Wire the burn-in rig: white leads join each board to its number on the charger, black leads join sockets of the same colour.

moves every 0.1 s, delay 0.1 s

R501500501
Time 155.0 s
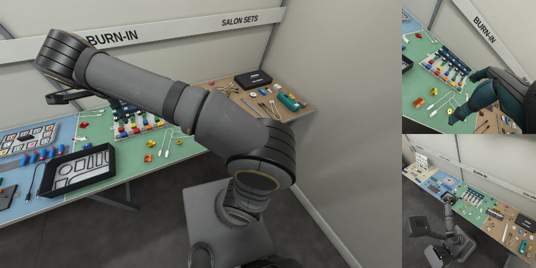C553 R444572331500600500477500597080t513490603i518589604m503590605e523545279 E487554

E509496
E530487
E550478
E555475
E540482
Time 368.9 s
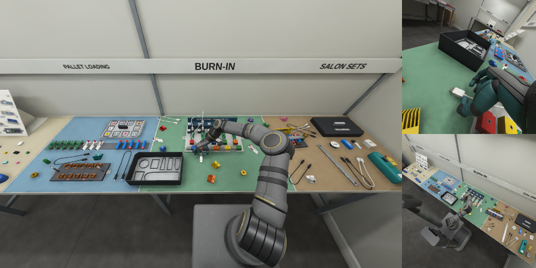C547 R501669363500595469400500498016t514519590i514560591m506536562e565590322 E500548

R500509498
hold
hold
hold
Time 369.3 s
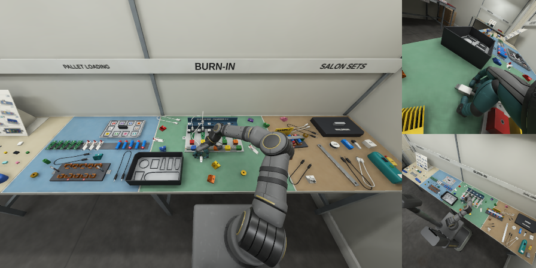C547 R501674361500595469400500498016t514519590i514560591m506536562e565592322 E500548

hold
Rt500502500i500498500
R500499501500501500500t500504500i500495500
Rt500504500
Rt500503500i500495500
Rt500502500i500495500
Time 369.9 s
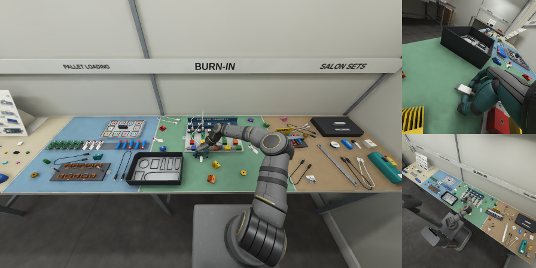C547 R501674362500595469400500499011t514522590i514556591m506536562e565592322 E500548

Rt500502500i500495500
Rt500502500i500495500
Ri500497500
Rt501504498i501495497m500500499
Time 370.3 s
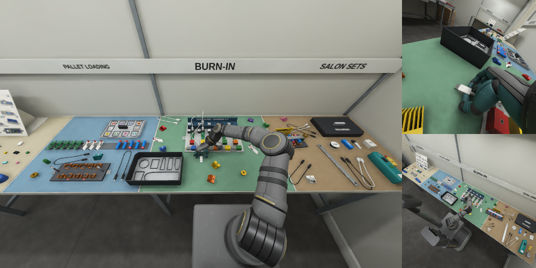C547 R501674362500595469400500499006t514525590i515551592m506536562e565592322 E500548

R501498500t501510495i502490494m500500497
R501489499t502514493i503487491
R501478499t502515493i503486492m500500497
R501463499505500502500m500500497e509479487
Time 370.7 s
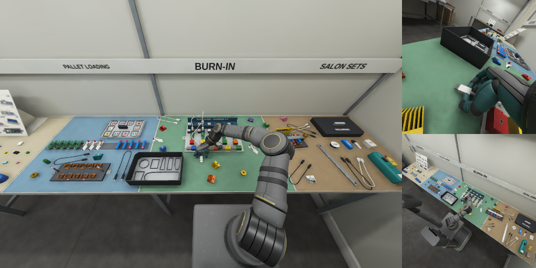C547 R501673362500595469400500499005t515526590i515550591m506537560e565592322 E500548

R502452500510501504500e515471479
R505444506516501505500m500500497e518467473
R510443513518501505500
R517453527520501505500
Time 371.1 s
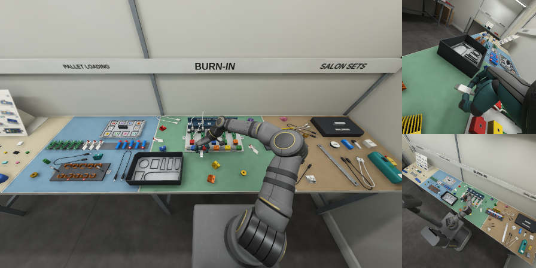C547 R502657362496598479400496500005t515526590i515550592m506537556e570582316 E500548

R524465539521501504500m500500498
R528478549522502503500
R530487552522502502500
R531493553522501501500m500501499
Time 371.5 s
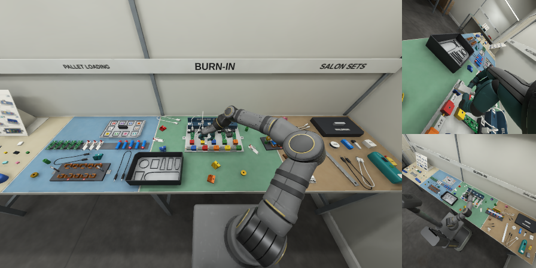C547 R509644375491600505400491500005t515526590i515550592m506537554e574578310 E500548

R531495553522501499500
R530495552523501498500
R529495552523502497500
R529497551522502496500
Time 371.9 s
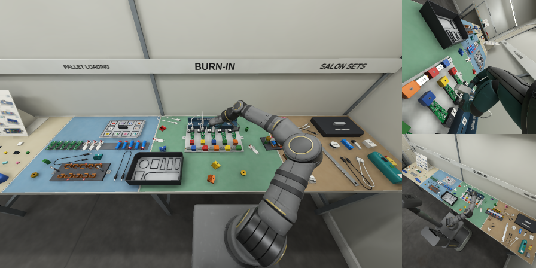C547 R519641395492595531400492499005t515526590i515550592m506538553e576583312 E500548

R529499551521502495500
R528503551518502495500
R527509551515501495500
R525519547
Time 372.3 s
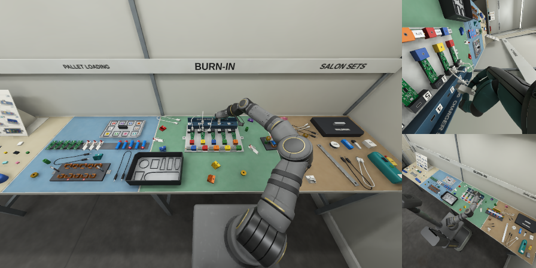C547 R530640414497584554400497499005t515526590i515550592m506538553e575590316 E500548

R521528539
R515531526
R508529515
R504521506
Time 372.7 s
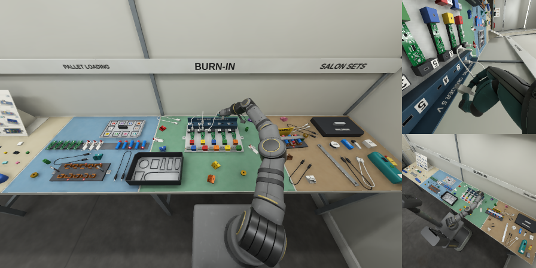C547 R538648429499580560400500499005t515526590i515550592m506538553e565604325 E500548

R501515502
R501508500501501500500
R500504500
hold
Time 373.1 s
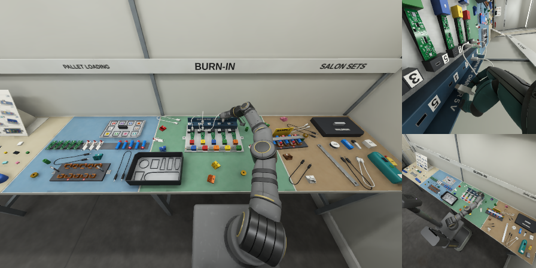C547 R539655430500579561400500499005t515526590i515550592m506538553e562609327 E500548

hold
hold
R500491497502500500500
R500481495505500500500
R502468493510500500500
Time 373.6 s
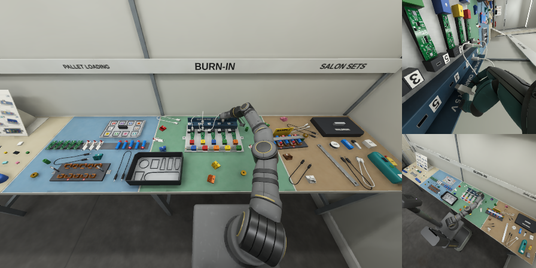C547 R539655430500579561400500500005t515526590i515550592m506538553e563608326 E500548

R503460494513500500500
R504456497512500500500
R504455501508499500500
R504461504
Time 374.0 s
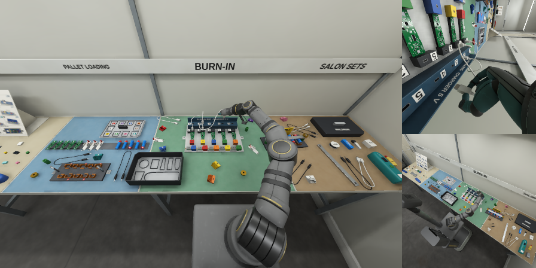C547 R539642429500570571400500500005t515526590i515550592m506538553e573599320 E500548

R504469505
R503481503
hold
Rt501516492i503485491
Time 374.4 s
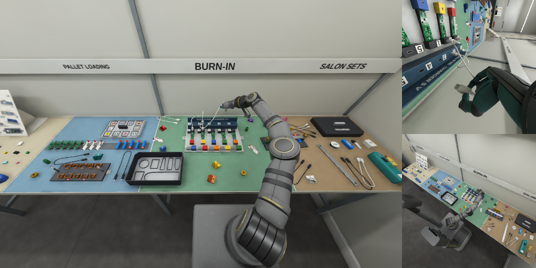C547 R541630430500568574400500499005t515526590i515550592m506538553e572595320 E500548

R500499500
hold
hold
hold
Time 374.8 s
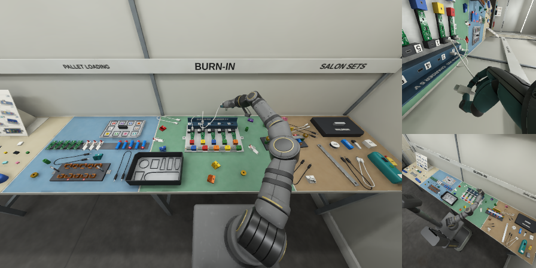C547 R541629430500568574400500499005t514526590i516550592m506538553e572595320 E500548

B507500500
B520500501
B533499502
B536499502
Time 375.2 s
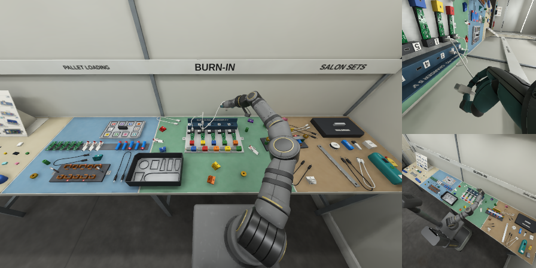C547 R541628431500567574400500499004t513527590i516550592m506538553e572595322 E500548

B526499502
hold
hold
hold
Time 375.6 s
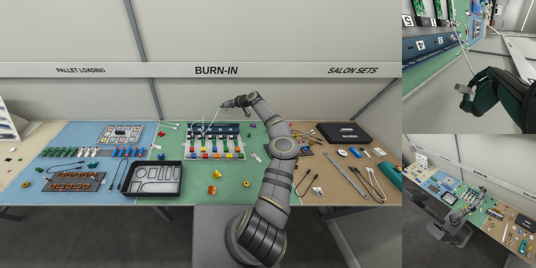C548 R541630430500568573400500499004t513527590i516550592m506538553e572595319 E500548

hold
hold
hold
hold
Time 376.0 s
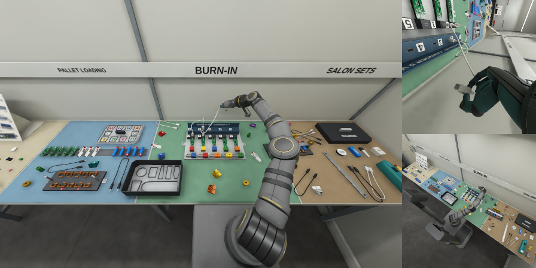C547 R541629430500568574400500499004t513527590i516550592m506538553e572595320 E500548

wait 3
R500506500
R499513500
R498521501500501500500
R498524501
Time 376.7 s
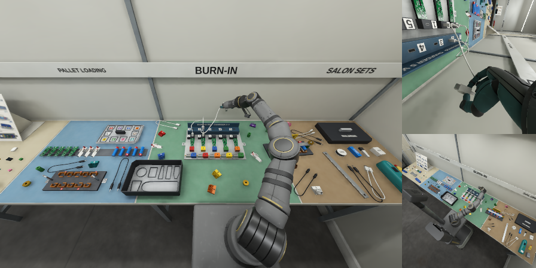C547 R541631430500568574400500499004t513527590i516550592m506538553e572596320 E500548

R498524501501501500500
R498520501
R499512501
hold
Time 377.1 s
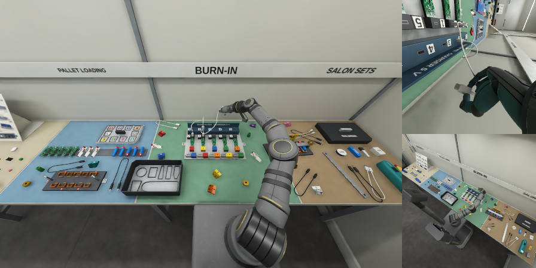C547 R540640431500567574400500500004t513527590i516550592m506538553e573599320 E500548

R500501500
hold
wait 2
R497491496
R494481491
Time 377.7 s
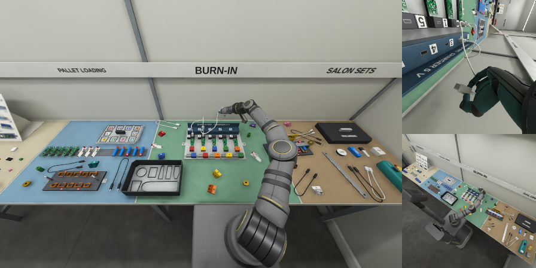C547 R540641431500567574400500500004t513527590i516550592m506538553e573600321 E500548

R489469486
R484463482
R477462477500500501500
R471466474
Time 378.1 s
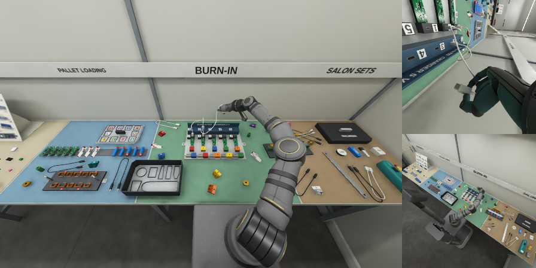C547 R536632427501567574400500501004t513527590i516550592m506538553e575592317 E500548

R465473471
R461478471499500500500
R460482470
R461484471
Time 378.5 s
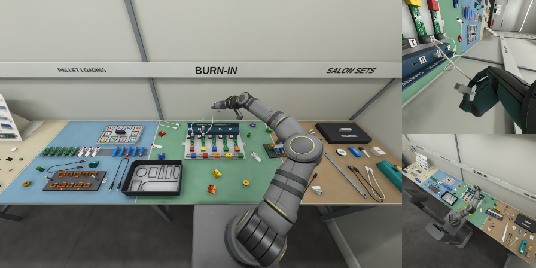C547 R525622417500567574400500501004t513527590i516550592m506538553e575580310 E500548

R467487475
R475489481
R485493489
hold
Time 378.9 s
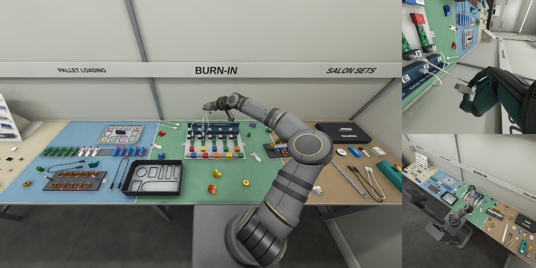C547 R512617408501567574400500501004t513527590i516550592m506538553e572571306 E500548

hold
R500500500
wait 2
R504502508
R509505517
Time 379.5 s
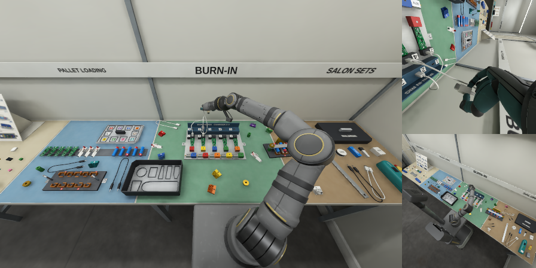C547 R511616407500568574400500501004t513527590i516549592m506538553e571570305 E500548

R514508527
R517510533
R518511535
R518512536
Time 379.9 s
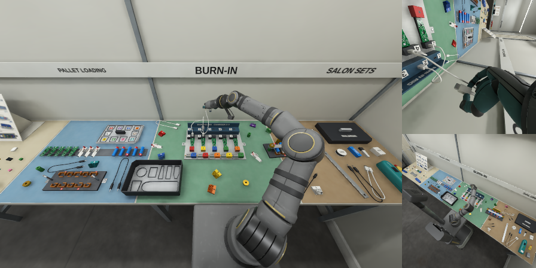C547 R514618415500568574400500500004t513527590i516549592m506538553e571576311 E500548

R518514534
R519517531
R520524522
R520530514
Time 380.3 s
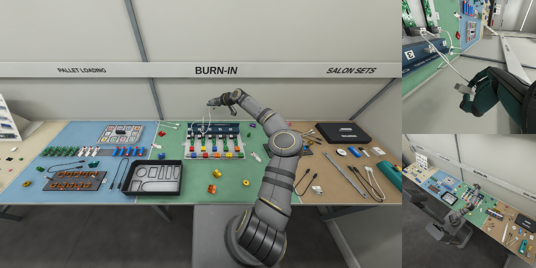C547 R521623427500568573400500500004t513527590i516549592m506538553e567586319 E500548

R520534509
R520535507
R521534505
R523531500501500500500
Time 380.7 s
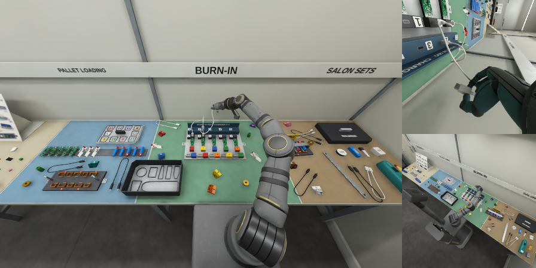C547 R528635431500568574400500501004t513527590i516549592m506538553e568595322 E500548

R525520490
R525509478502500500500
R519501468502500500500
R511501462502500500500
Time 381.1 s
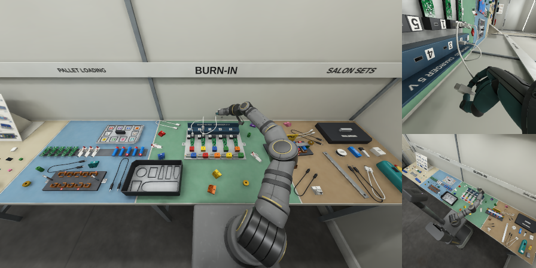C547 R536643429500567575400500501004t513527590i516549592m506538553e575599319 E500548

R504509463
R501517469501500500500
R500523481
R500524493
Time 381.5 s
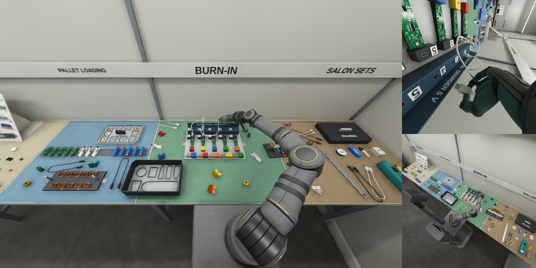C547 R539646416500565576400500501004t513527590i516549592m506538553e585595309 E500548

R500520501
R500514503
R500507502
R501503501
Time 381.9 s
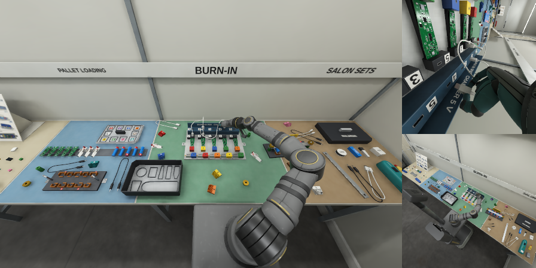C547 R539653415500565576400500501004t513527590i516549592m506538553e587599309 E500548

R500501500
hold
R500500500
hold
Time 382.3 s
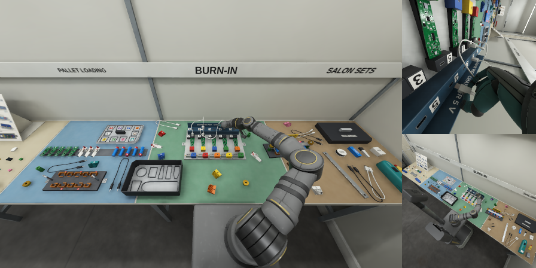C547 R539654415500565576400500501004t513527590i516549592m506538553e587599309 E500548

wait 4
R500501500505502502500
R500502500510504504500
R500503499513505506500
R500503499512505506500
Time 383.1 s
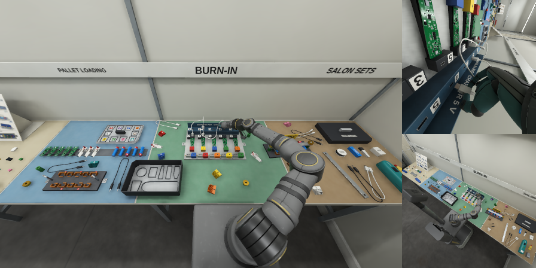C547 R539655415501561579400498503004t513527590i516549592m506538553e589602308 E500548

R500503500509504504500
R500503500
hold
R500501500
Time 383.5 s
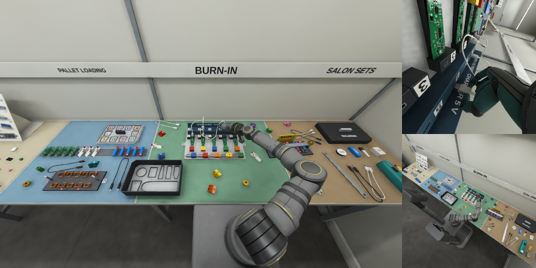C547 R539656415502551586401492507004t513527590i516549592m506538553e592610305 E500548

hold
hold
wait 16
R501500501499500502500
R501500501498500503500t503514493
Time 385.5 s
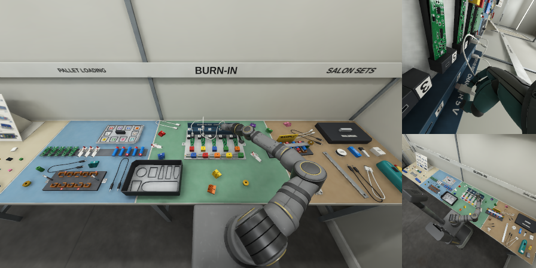C547 R539656415502551586401492507004t513527590i516549592m506538553e592610305 E500548

R501502501i502486491
R500504500i502486492
R500504498499500500500t503513494
R500502496
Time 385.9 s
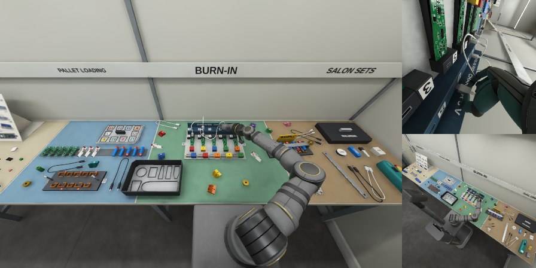C547 R539657416500553585401489507004t514526590i516549592m506538553e592611305 E500548

R500502497499501501500
R500503498500503502500
R500504499500504502500
R500504500500505502500
